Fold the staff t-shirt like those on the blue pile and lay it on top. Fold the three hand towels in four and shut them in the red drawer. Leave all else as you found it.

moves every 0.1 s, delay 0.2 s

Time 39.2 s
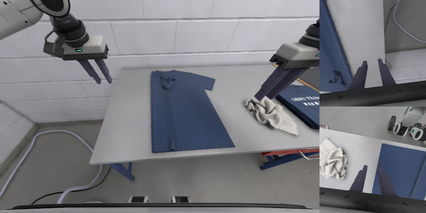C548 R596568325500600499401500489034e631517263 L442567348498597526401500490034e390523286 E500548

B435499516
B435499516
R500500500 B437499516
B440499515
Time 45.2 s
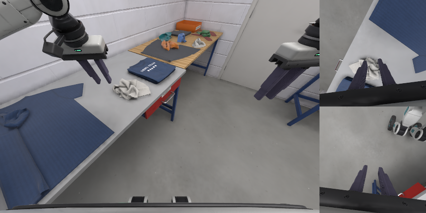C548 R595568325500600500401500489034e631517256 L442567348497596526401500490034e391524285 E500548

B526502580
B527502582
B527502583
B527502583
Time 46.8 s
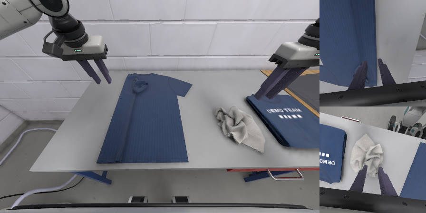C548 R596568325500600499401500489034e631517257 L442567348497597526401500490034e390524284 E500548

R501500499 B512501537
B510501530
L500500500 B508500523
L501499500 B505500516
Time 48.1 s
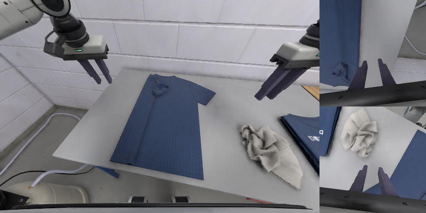C548 R596568325500600500401500489034e630517260 L442567348497597526401500490034e389524283 E500548

L510510528505500501506
L513512533507501501500
L515514536508501500500
L516516536508501500500
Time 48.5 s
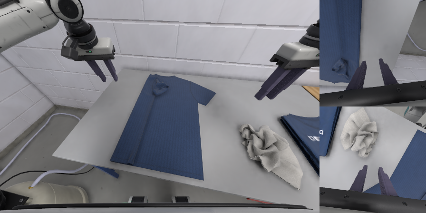C548 R596568325500600500401500489034e630517260 L446570357497595531401500490040e394525287 E500548

L516516535508500501504e518506512
L516517534508500501500e518506511
L516518533509501500500e516510510
L516520532509501500500e517513510
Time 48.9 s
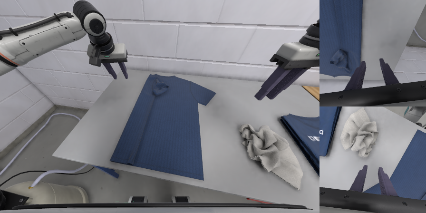C548 R596568325500600500401500489034e630517260 L452577373496591541400500491044e402528293 E500548

L515520532508501500504e518512509
L516520531508501501500
L516520529509500501500
L515522528509500500500
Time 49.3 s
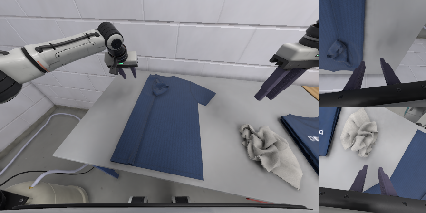C548 R596568325500600500401500489034e630517260 L459586387496586551400500492048e410533298 E500548

L515523527508500500500
L516523526508500500500
L518524524508500500503
L519527521508500501500
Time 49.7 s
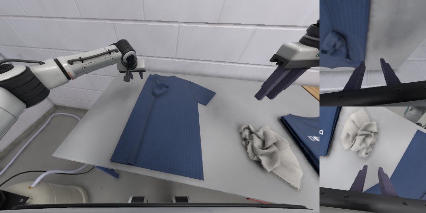C548 R596568325500600500401500489034e630517260 L465595400495579561400500492048e420539302 E500548

L520529519508499501500
L522530518508499500500
L521528516508499500500
L512517509
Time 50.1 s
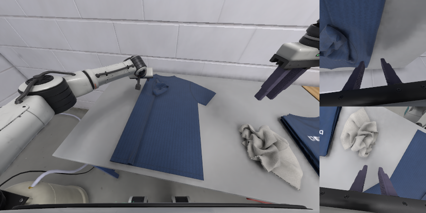C548 R596568325500600500401500489034e630517260 L475609410493571570400500491051e437550303 E500548

L504505503
hold
hold
L508504496
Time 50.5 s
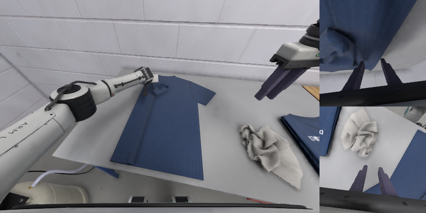C548 R596568325500600500401500489034e630517260 L479615414493567574400500490051e443553303 E500548

L516507492e507500499
L520506490
L519503491500500500497
L520503489500500500509
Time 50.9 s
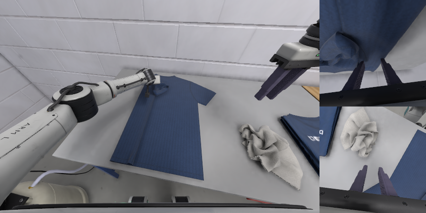C548 R596568325500600500401500489034e630517260 L483617412493567574400500490051e445554303 E500548

L519502489
L519501489
L519500489
L519500488
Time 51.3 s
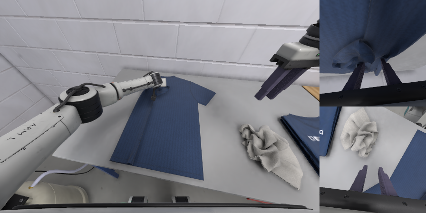C548 R596568325500600500401500489034e630517260 L491618408493567574400500490048e449554302 E500548

L519500488
L519500488
L518501488
L519501488e510499498
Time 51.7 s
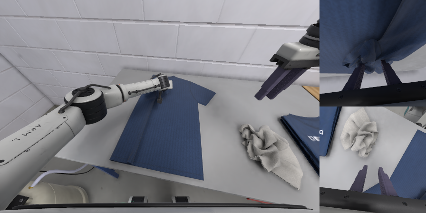C548 R596568325500600500401500489034e630517260 L500617403493567574400500490050e452555302 E500548

L519500488e510498498
L519499488e511498498
L518500488
L518500488
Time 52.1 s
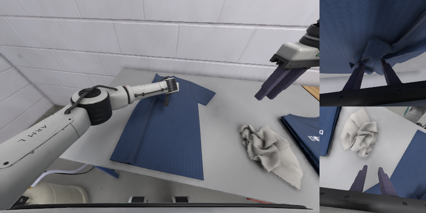C548 R596568325500600500401500489034e630517260 L508618397493567574400500490050e456555301 E500548

L518501488
L518500488
L518500488
L519498486
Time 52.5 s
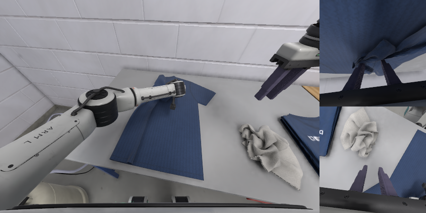C548 R596568325500600500401500489034e630517260 L516618392493567574400500490050e461555300 E500548

L518496485
L516494486
L511492487499501500496
L507491488497501500500
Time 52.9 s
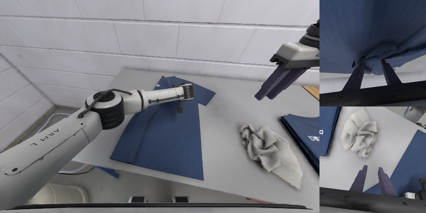C548 R596568325500600500401500489034e630517260 L525616385493567574400500490050e467555298 E500548

L502491489495501500492
L500489489494502500500e492487506
L499487489494502500500e491486506
L498487488494502500500
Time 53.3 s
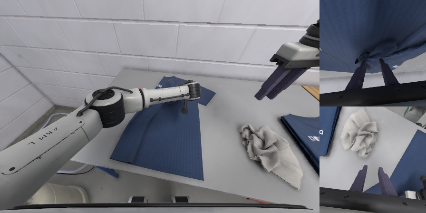C548 R596568325500600500401500489034e630517260 L528613381494570571400500491042e466553299 E500548

L498486487494502499500
L497484487494502499500
L495482487494501500496
L495481486494501500500
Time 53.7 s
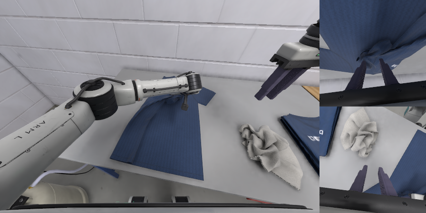C548 R596568325500600500401500489034e630517260 L527607375497576565400500495042e461548301 E500548

L494480485494502500494
L494482486494502500500
L495483489495501500500
L496487491496501500500
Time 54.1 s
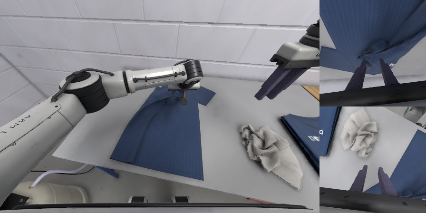C548 R596568325500600500401500489034e630517260 L525599369499581558400500498042e455543303 E500548

L497491494
L498495497499500500500
hold
hold
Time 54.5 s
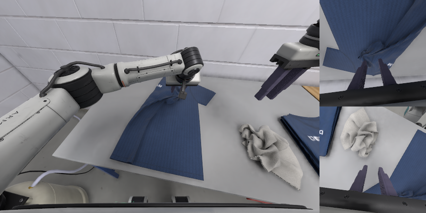C548 R596568325500600500401500489034e630517260 L523593365500584554400500500036e452540304 E500548

hold
L502503503500502500500
L505506505501504500497
L508508508502507500500
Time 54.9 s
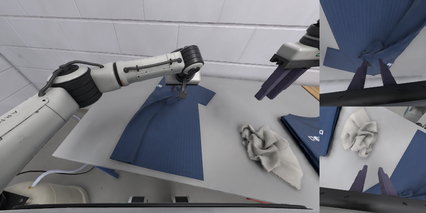C548 R596568325500600500401500489034e630517260 L523592365500585553400500500036e452540304 E500548

L510510510503509499500
L512512513503510499500
L513513514503511499500
L514513514504512499500e499506499
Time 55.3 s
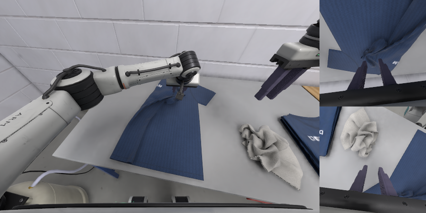C548 R596568325500600500401500489034e630517260 L526596369507583555401501511036e452542304 E500548

L513514514504513499500e498507499
L513514514504513499497e500509499
L513514513504512499496e503509499
L513512512503510499500
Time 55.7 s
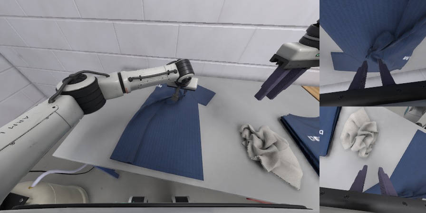C548 R596568325500600500401500489034e630517260 L532603375518580557404500529030e453546303 E500548

L510510510502509498500
L507507507502507499500
L505505506502505499500
hold
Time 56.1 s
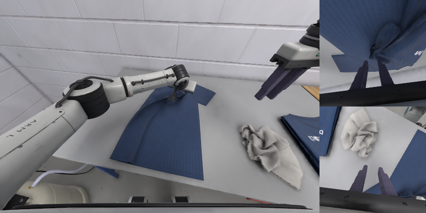C548 R596568325500600500401500489034e630517260 L537608380528577557410500543029e454549303 E500548

hold
hold
hold
L500503498500502500500
L501506495500504500500
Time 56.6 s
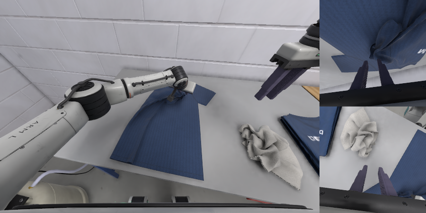C548 R596568325500600500401500489034e630517260 L538608381530577557411500546029e455550302 E500548

L502508494500505500500
L503509495500507500500
L503512497500506500500
L503513500500504500500
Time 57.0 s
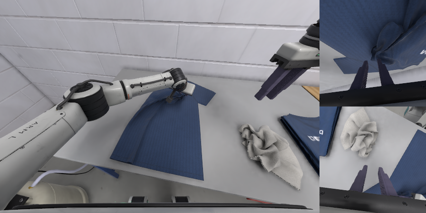C548 R596568325500600500401500489034e630517260 L539611379533576555414500552029e453552302 E500548

L505511503
L505508506500501500500
L504506506
L503504505
